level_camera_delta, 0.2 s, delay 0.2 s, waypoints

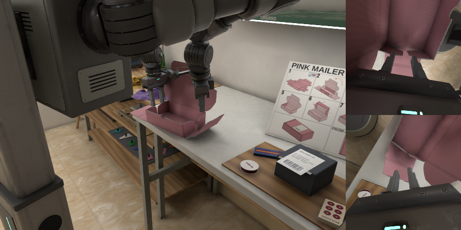R 98 388 903, 10 96 25, -3 -25 97, 23. L -76 454 1110, 8 99 -7, -71 1 -70, 43. Base. Camera 526, -1 42 91, 100 2 0

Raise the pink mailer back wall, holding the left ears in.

R561519456493437476508 L500507501499501501501 B500500500
